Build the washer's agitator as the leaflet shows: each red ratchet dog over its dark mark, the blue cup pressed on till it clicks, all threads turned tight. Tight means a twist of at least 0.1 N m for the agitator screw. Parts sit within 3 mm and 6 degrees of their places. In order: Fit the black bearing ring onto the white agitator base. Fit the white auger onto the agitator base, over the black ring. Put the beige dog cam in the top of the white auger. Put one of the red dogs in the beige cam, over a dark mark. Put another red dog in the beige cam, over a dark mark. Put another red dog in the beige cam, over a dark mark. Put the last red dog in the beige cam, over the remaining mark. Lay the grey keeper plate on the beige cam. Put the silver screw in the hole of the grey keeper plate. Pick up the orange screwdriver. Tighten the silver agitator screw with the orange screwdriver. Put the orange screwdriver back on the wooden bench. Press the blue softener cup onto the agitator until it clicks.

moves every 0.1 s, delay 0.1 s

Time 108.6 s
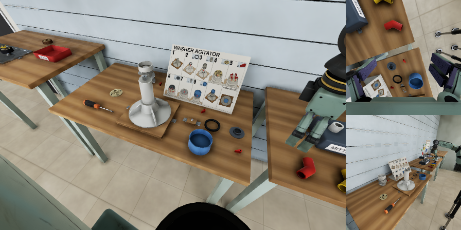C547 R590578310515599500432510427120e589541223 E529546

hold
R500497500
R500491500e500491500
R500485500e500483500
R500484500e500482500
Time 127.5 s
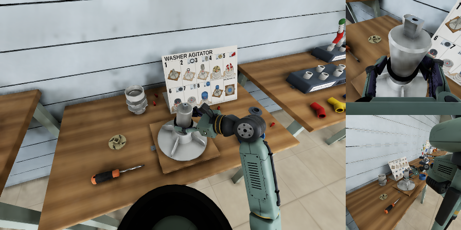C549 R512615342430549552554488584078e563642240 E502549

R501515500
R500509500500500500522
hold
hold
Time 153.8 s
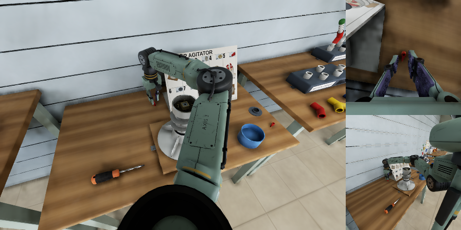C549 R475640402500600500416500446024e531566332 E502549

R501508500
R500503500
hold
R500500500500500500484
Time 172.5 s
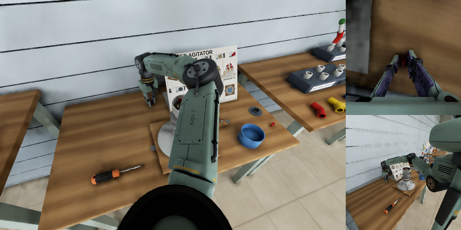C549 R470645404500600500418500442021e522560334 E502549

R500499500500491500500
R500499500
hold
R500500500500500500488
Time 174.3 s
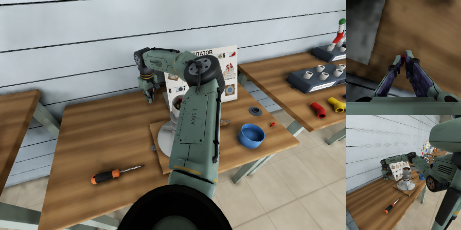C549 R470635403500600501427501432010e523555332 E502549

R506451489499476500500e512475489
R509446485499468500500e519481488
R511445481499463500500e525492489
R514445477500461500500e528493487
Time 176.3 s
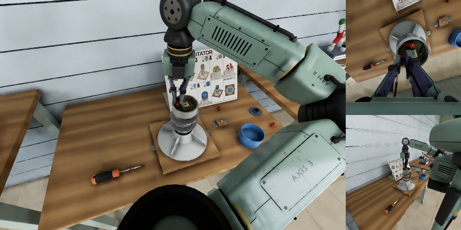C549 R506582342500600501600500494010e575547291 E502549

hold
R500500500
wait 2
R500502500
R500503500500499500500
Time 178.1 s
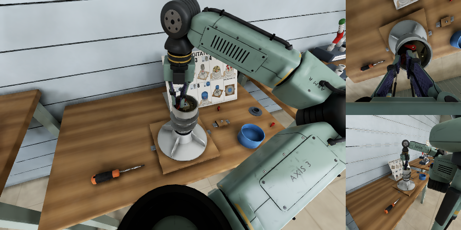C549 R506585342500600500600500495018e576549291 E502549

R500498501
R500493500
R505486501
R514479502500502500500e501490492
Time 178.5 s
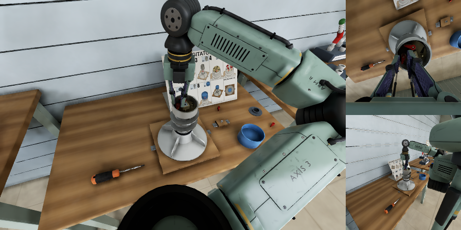C549 R506583342500600500600500495018e575548291 E502549

R528479505500504500506e505483479
R543485507500506500500e509484470
R554491509500507500500e512494469
R559495510500508500500e512504475
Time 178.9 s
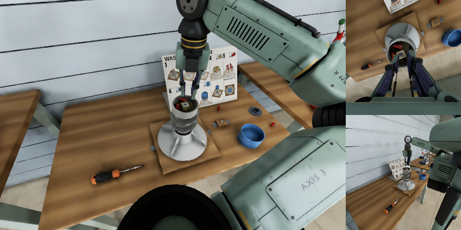C549 R517576344500600500599500490023e578544283 E502549

R560499510500508500500e510504477
R562502510500508500500e507495474
R562506509500508499500e505495478
R561510509500508499500e506504486
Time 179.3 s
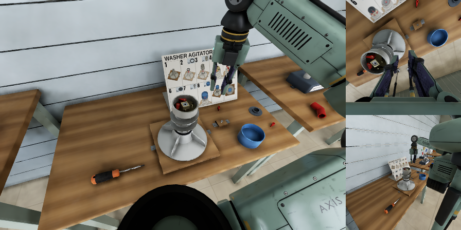C549 R546575349499600500597501477024e582543270 E502549

R561515511500509499500e507512491
R563519511500509499500e506513495
R562522510500508499500e505513498
R560525510501508499500e505514500
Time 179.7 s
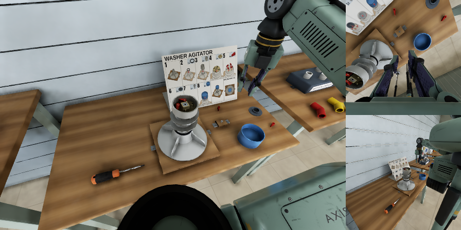C549 R572582353499600499594501465024e585548268 E502549

R559528510501509499500e504515503
R557530510500509499500e502515507
R555531510500508499500e501516511
R553534510501508499500e501517513
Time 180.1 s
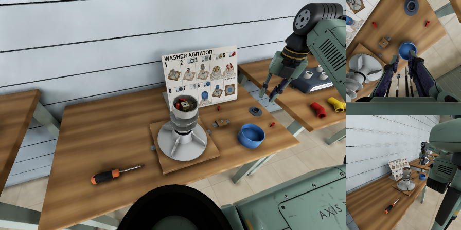C549 R598593356499600499588501453024e586555271 E502549

R549537510501508499500
R545542509500509499500
R538544508500508499500
R532544507501507499500
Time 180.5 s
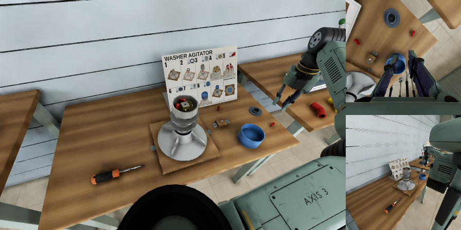C549 R616607359499600499583501444024e586561276 E502549

R524543506501505498500e498519511
R515538504500503498500e498515507
R509530503500502499500
R504520502
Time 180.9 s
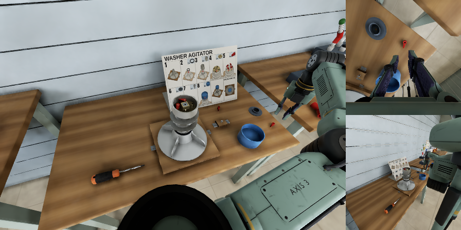C549 R627626361499600499578500437024e584571282 E502549

R500510502
R499504501
hold
hold
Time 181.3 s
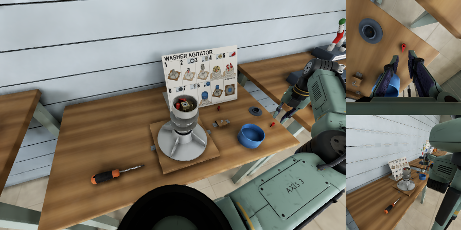C549 R628630361500600500578500437024e584573282 E502549

hold
R502504502
R504510505500499500500
R506519508500498500500
R507524509500497500500
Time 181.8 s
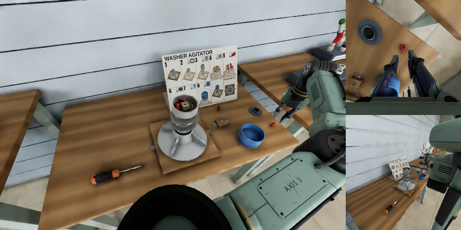C549 R629633363500600499578500438024e583575286 E502549

R505525507
R502521503
R501514501501500499500
R500508500
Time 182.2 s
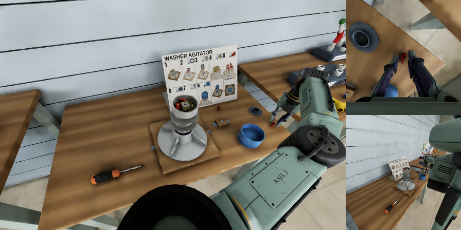C549 R631643365499600499579500439024e581580290 E502549

hold
hold
hold
R500500500500500500484
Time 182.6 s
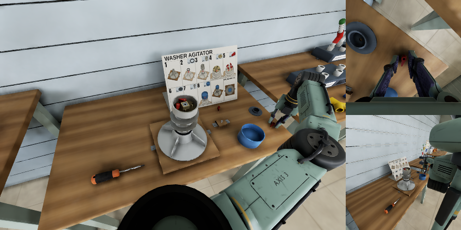C549 R631644365500600500579500439024e581580289 E502549

hold
hold
hold
hold
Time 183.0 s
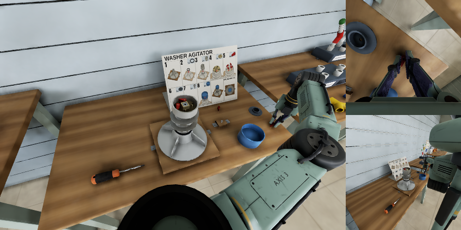C549 R631644365500600500580500439010e581580289 E502549

hold
R500500500500500500497
hold
hold
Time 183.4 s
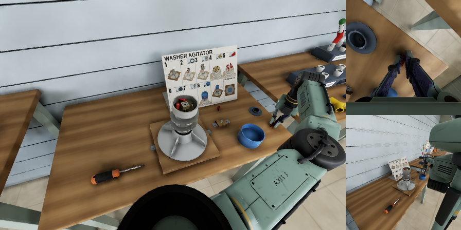C549 R631644365500600500580500439010e581580289 E502549

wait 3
R500495500
R500488500
R499476500500502500500
R495465499500505500500
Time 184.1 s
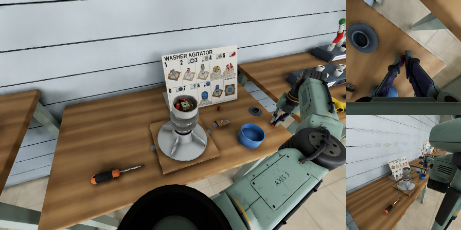C549 R631639365500600500579500439010e581578289 E502549

R487455497500513500500e506473486
R479448495500522500500
R473447494500529501500
R467447494500533501500
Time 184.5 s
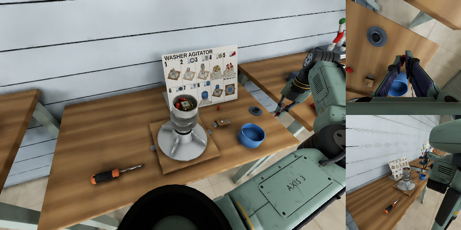C549 R623618363501600501559500419010e584566282 E502549

R460449492499535501500e503472480
R455451491499536501500e502473482
R451454490499537501500e500473482
R449459490500536501500e498474483
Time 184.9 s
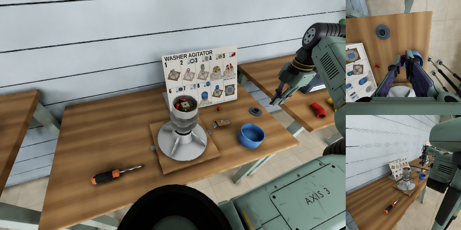C549 R605598360501600500510500401010e585556273 E502549

R446460489500536501500
R443461488500536501500
R442465488499536501500e493474491
R442469488499536502500e490470493
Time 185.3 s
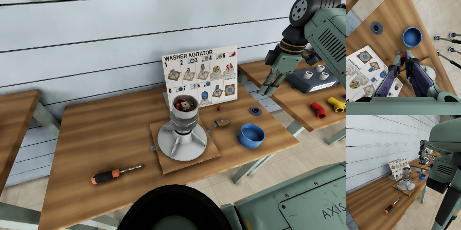C549 R581582355501600501459501409010e583544267 E502549

R440473488500536502500e491477496
R439478488500536501500e494488501
R437484488500536501500e495492505
R437490488499535501500e495494508
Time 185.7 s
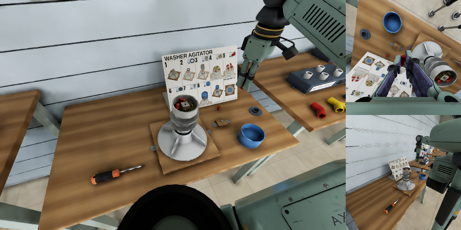C549 R556572350501600501419501441010e580537267 E502549

R439497488499534502500e497500513
R442503489500531501500e496499513
R445509489500530501500e493494511
R451514490500526501500e495500514
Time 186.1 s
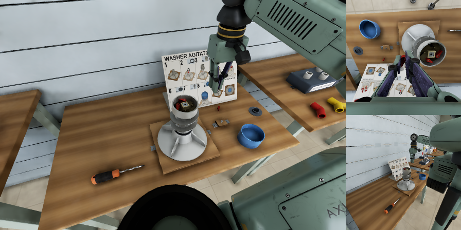C549 R531573345501600500401501484010e578535271 E502549

R461520492500521502500e498506514
R472524495500514502500
R485520498500508501500
R494513499
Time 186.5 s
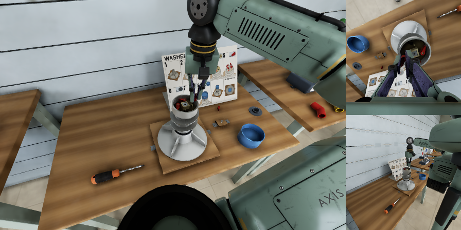C549 R519581342501600500400501507010e577536275 E502549

R499506500
hold
hold
hold
R500501500500498500500
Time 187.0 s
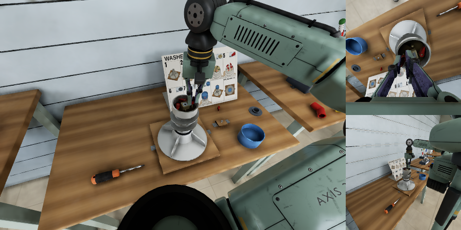C549 R519583342500600500400500507010e578537275 E502549

R500503500500496500500
R500504500500496500500
R500505501
R500504501
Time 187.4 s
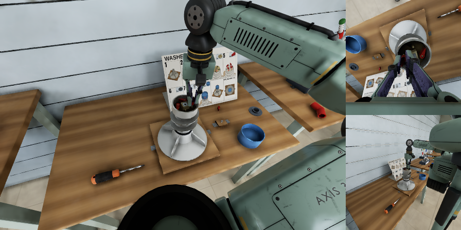C549 R519584342500600500400500503010e578538276 E502549

R500503500
hold
hold
hold
R500499500500500500508
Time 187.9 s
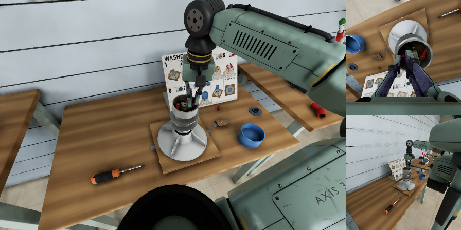C549 R519585342500600500400500503010e578539276 E502549

hold
R500500500
hold
R500498500
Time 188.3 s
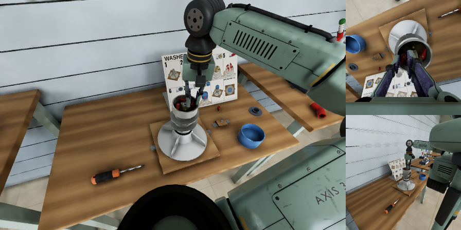C549 R519585342500600500400500503018e578539276 E502549

R500493500
R503485504
R508477510500501500500e494490502
R518477520500503500506e493491505
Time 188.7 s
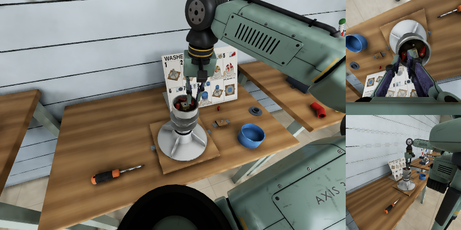C549 R520579344500600500400500503018e577537276 E502549

R529484532500506500500e494496510
R537494542500507500500e494502516
R540503545500508500500e495506518
R540513545500508500500e495510522
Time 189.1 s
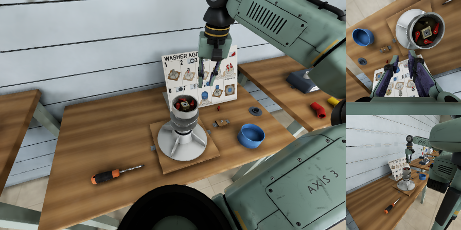C549 R532575358500600500401500511024e575536280 E502549

R540522545500508499500e495514523
R538530544501508499500e495518524
R537536542501508499500e495521523
R534540539501508499500e495523523
